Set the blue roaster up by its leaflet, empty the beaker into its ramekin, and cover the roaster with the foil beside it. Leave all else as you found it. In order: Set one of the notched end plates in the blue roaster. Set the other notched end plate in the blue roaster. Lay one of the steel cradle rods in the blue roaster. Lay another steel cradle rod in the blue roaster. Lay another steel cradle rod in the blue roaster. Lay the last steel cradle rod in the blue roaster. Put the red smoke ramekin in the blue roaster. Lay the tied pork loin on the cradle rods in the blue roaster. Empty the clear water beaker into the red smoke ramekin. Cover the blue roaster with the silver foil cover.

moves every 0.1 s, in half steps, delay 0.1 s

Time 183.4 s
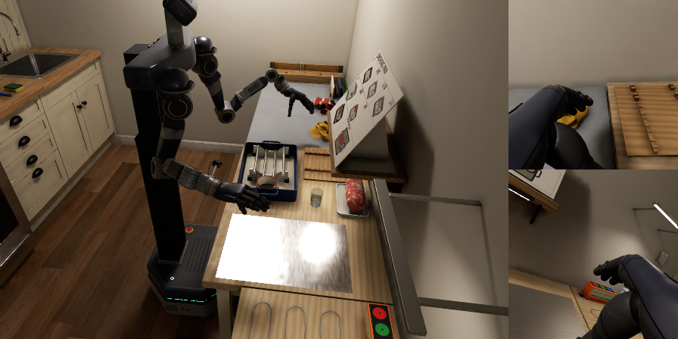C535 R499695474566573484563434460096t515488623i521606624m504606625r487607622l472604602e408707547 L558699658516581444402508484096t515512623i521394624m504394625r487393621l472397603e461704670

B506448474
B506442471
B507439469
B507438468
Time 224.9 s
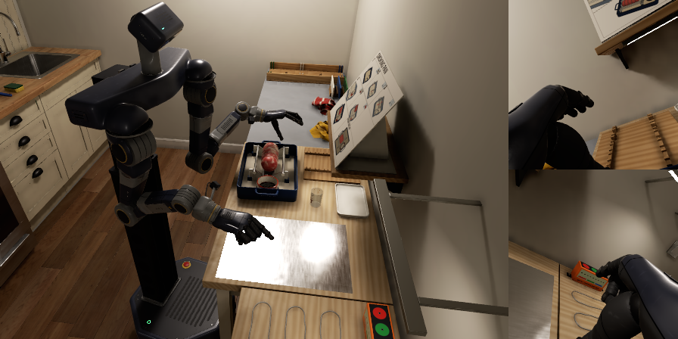C535 R500697442552585489578447467071t515489623i516605624m506544581r489540575l479537573e394707486 L540696609566573484425566491096t515509624i521397625m504396625r488396622l473398604e441709567

Rr501500498l500501492
Rm500500498r501500498l500501497
Rl501500498
Rr500500496l501500499
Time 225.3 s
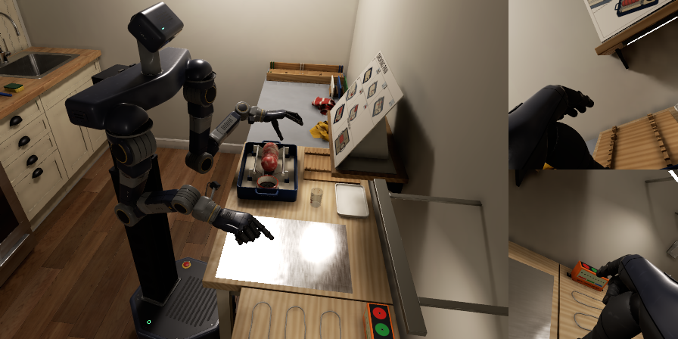C535 R500697442552585489578447467072t515488623i516606624m506544574r490540569l478539561e394707486 L540696609566573484425566491096t515509624i521397625m504396625r488396622l473398604e441709567

B499501500
B496505503
R497500501 B491512508
B484520513
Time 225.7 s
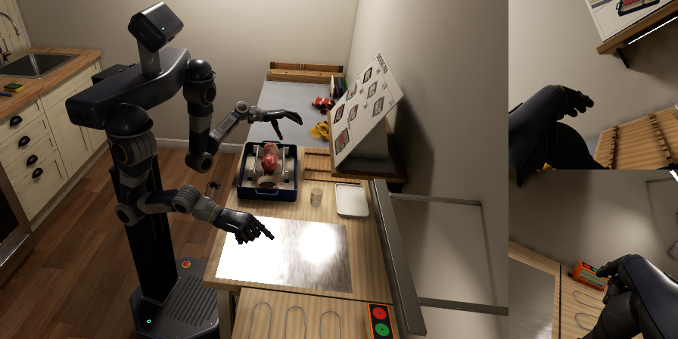C535 R500697443552585489578447467072t515488623i516606624m506544574r490540566l479539560e393707487 L539695611566573485425566491096t515509624i521397625m504396625r488396622l473398604e441709568

B477528518
B472535522
B468541525
B464545528
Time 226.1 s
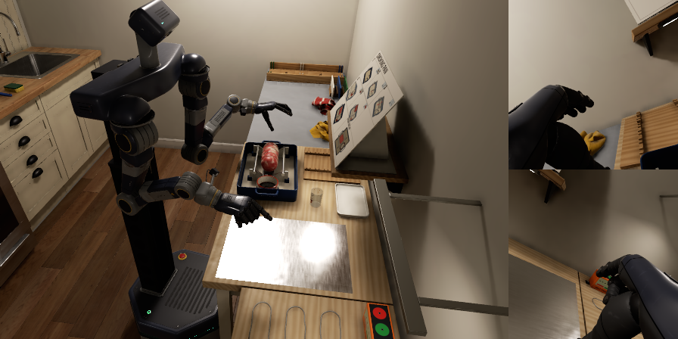C535 R499697466553585492580447472072t515488623i516606624m506544574r490540566l479539560e390707501 L528695635567573489426566486096t515509624i521397625m504396625r488396622l473398604e434709583

B461548531
B459550533
B458551533
R497498501 B458550532
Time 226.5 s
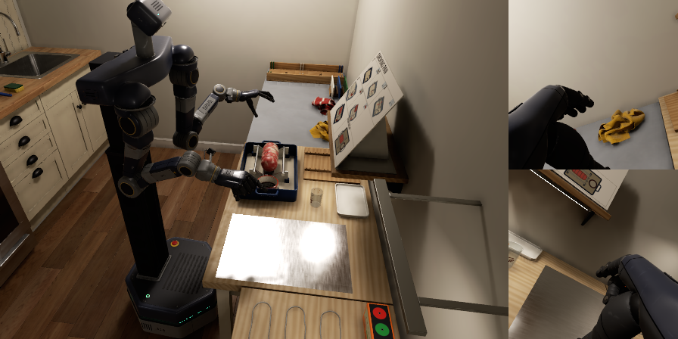C535 R496697501553585497583447480072t515488623i516606624m506544574r490540566l479539560e384707525 L508696673568573495428566479096t515509624i521397625m504396625r488396622l473398604e420709611

B460549531
B462546530
B466542527
B470536524
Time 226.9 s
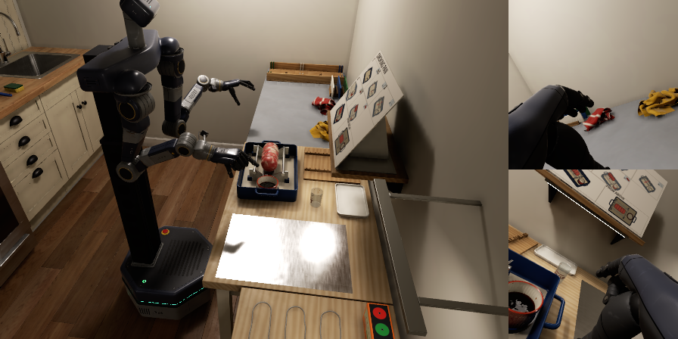C535 R488697536553585502584447488072t515488623i516606624m506544574r490540566l479539560e375707549 L484696708568573501430566472096t515509624i521397625m504396625r488396622l473398604e402709638

B476530520
B481524515
B487516510
B494508505
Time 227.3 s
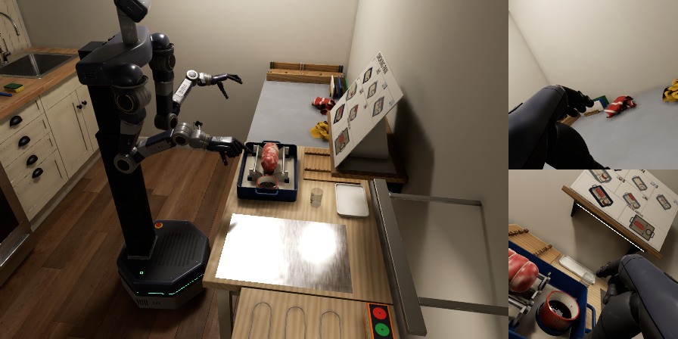C535 R482697555553584505585447493072t515488623i516606624m506544574r490540566l479539560e368707564 L469696727568573505432566468096t515509624i521397625m504396625r488396622l473398604e389709654

hold
hold
hold
hold
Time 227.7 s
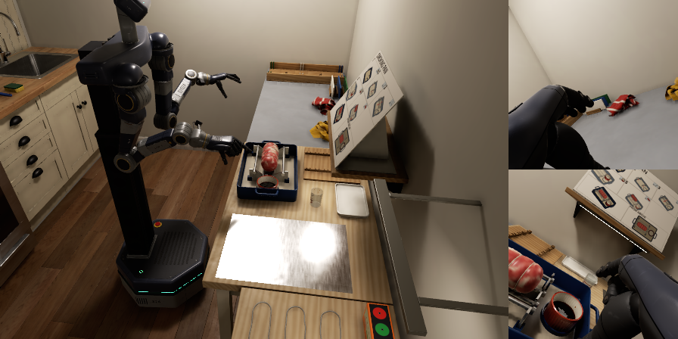C535 R482697556553585506585447493072t515488623i516606624m506544574r490540566l479539560e367707566 L468696728568573506432566468096t515509624i521397625m504396625r488396622l473398604e387709656

hold
hold
hold
hold
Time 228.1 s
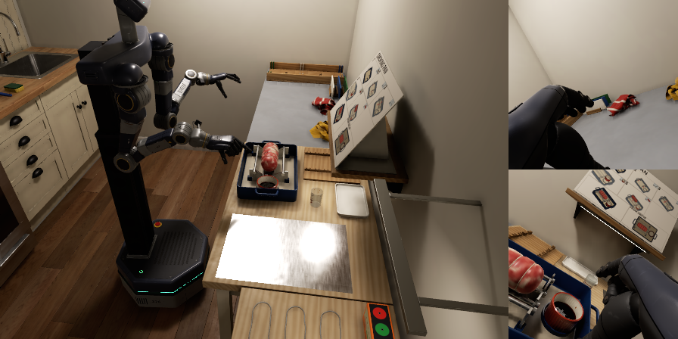C535 R482697557553585505585447493072t515488623i516606624m506544574r490540566l479539560e367707566 L468696729568573506432566468096t515509624i521397625m504396625r488396622l473398604e387709657

hold
hold
hold
hold
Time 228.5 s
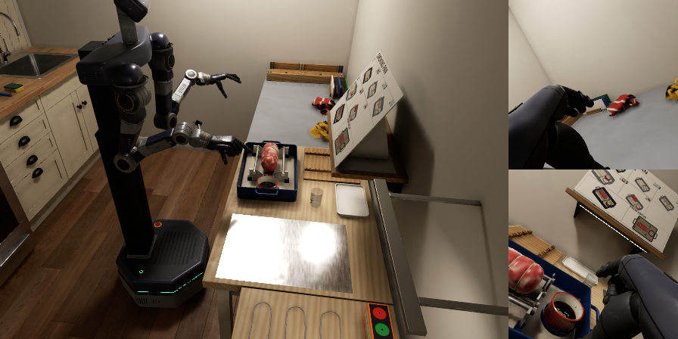C535 R482697557553585506585447493072t515488623i516606624m506544574r490540566l479539560e367707566 L468696728568573506432566468096t515509624i521397625m504396625r488396622l473398604e387709657

hold
R499500497
R499502491498502499500
R498506476494504500500
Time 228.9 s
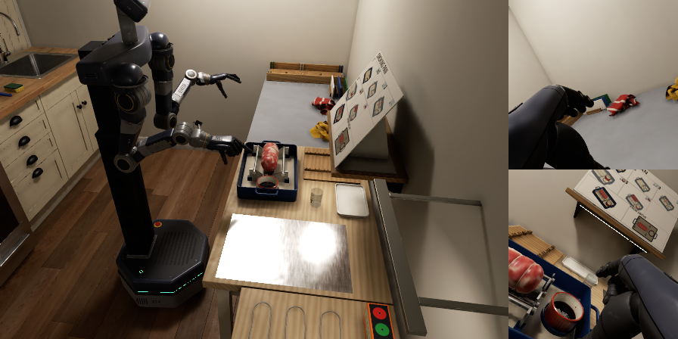C535 R482697556553585505585447493072t515488623i516606624m506544574r490540566l479539560e367707566 L468696728568573506432566468096t515509624i521397625m504396625r488396622l473398604e387709657

R499512461489506500500e502500511
R499516446485508501500e506500517
R495520432482510502500e508500520
R493526421480512503500e508500520
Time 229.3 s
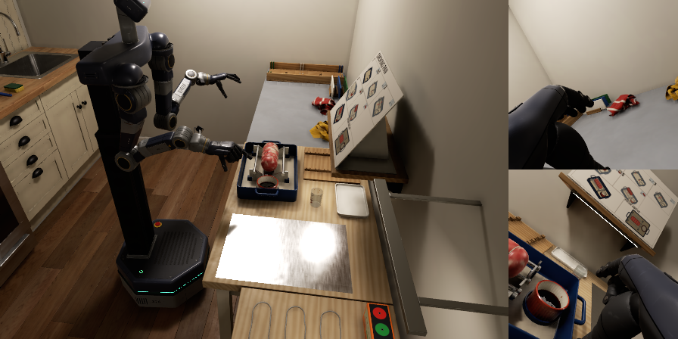C535 R482700546553585494585447493072t515488623i516606624m506544574r490540566l479539560e368707568 L468696728568573506432566468096t515509624i521397625m504396625r488396622l473398604e387709657

R489528410477514504500e509500522
R481528403474516505500e512500524
R473528400474516505500e514500525
R467530400474516507500e515500523
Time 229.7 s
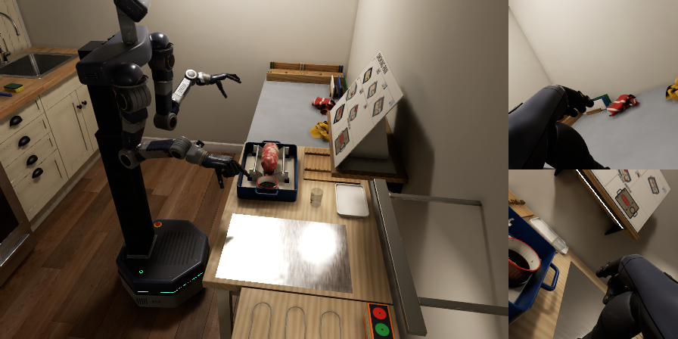C535 R479706525548584474586449493072t515488623i516606624m506544574r490540566l479539560e370707572 L468696728568573506432566468096t515509624i521397625m504396625r488396622l473398604e387709657

R462530402476518508500e518500521
R458528412478516509500e518500520
R455524419479516509500e517498517
R457522431481514510500e517498513
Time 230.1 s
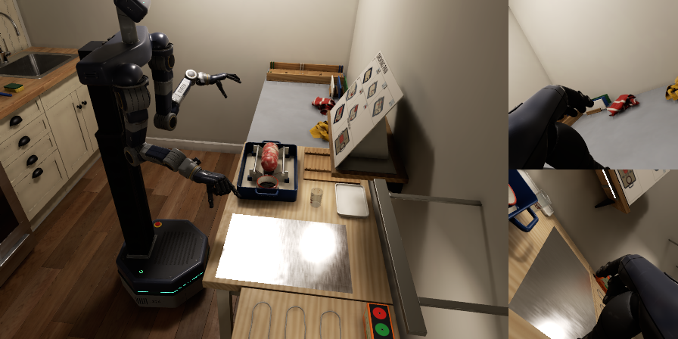C535 R471713504538580454588453492072t515488623i516606624m506544574r490540566l479539560e374707577 L468696728568573506432566468096t515509624i521397625m504396625r488396622l473398604e387710657

R461518443484512509500e514500509
R469512458489510507500e510500508
R476508472494506504500e509500505
R487504484497504503500
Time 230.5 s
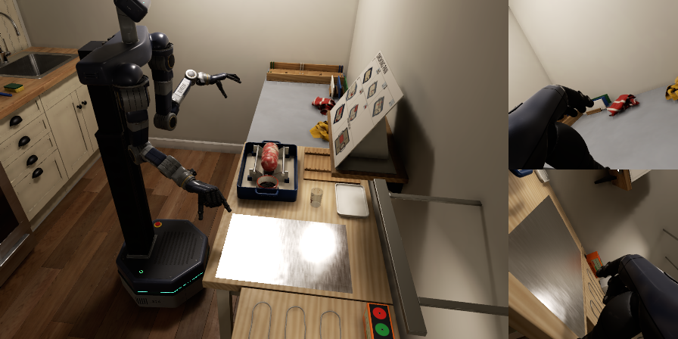C535 R463716492529577443590457489072t515488623i516605624m506544574r490540566l479539560e378707579 L468696728568573506432566468096t515509624i521397625m504396625r488396622l473398604e387709657

hold
hold
hold
hold
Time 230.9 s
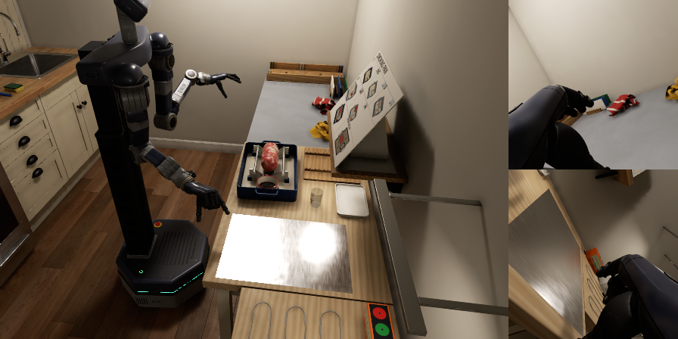C535 R462717490528576442590458488072t515488623i516605624m506544574r490540566l479539560e378707579 L468696728568573506432566468096t515509624i521397625m504396625r488396622l473398604e387709657

hold
hold
hold
hold
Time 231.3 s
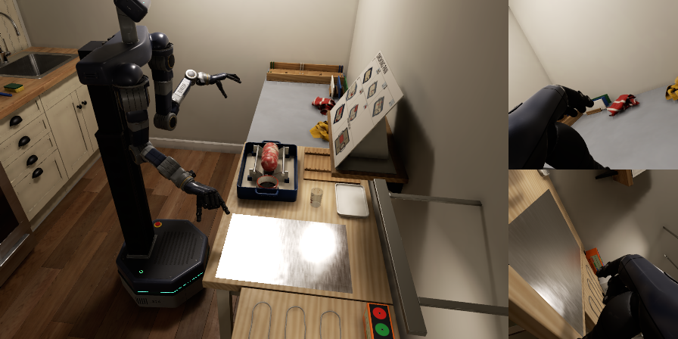C535 R462717490528576442590458488072t515488623i516605624m506544574r490540566l479539560e378707579 L468696728568573506432566468096t515509624i521397625m504396625r488396622l473398604e387709657

hold
hold
hold
hold
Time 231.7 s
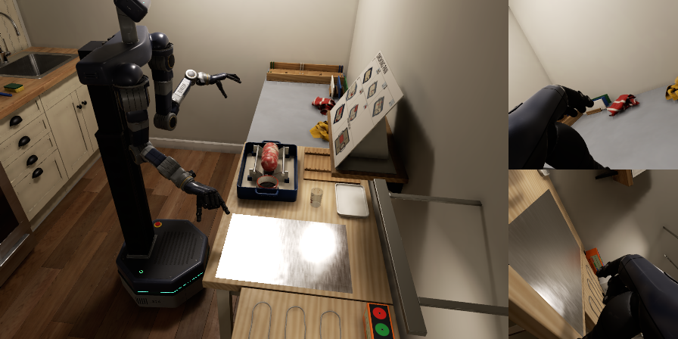C535 R462717490528576442590458488072t515488623i516605624m506544574r490540566l479539560e378707579 L468696728568573506432566468096t515509624i521397625m504396625r488396622l473398604e387709657

hold
hold
hold
hold
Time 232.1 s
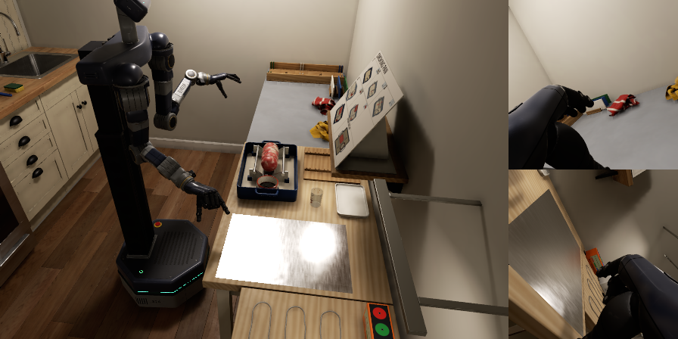C535 R462717490528576442590458488072t515488623i516605624m506544574r490540566l479539560e378707579 L468696728568573506432566468096t515509624i521397625m504396625r488396622l473398604e387709657

hold
hold
hold
hold
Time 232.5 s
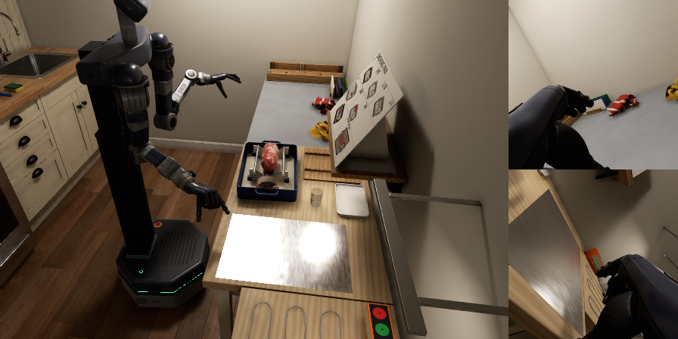C535 R462717490528576442590458488072t515488623i516605624m506544574r490540566l479539560e378707579 L468696728568573506432566468096t515509624i521397625m504396625r488396622l473398604e387709657

hold
hold
hold
hold
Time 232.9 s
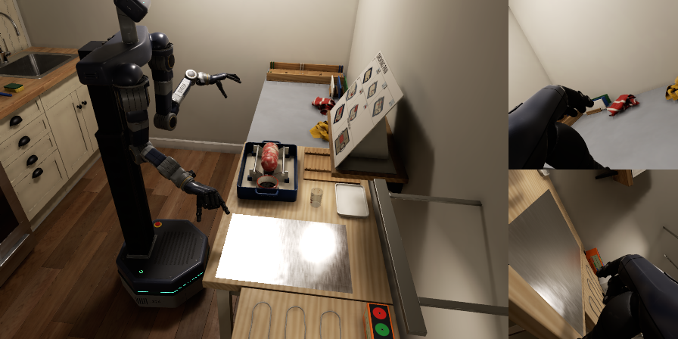C535 R462717490528576442590458488072t515488623i516605624m506544574r490540566l479539560e378707579 L468696728568573506432566468096t515509624i521397625m504396625r488396622l473398604e387709657

hold
hold
hold
R506522489t500508501i499496501
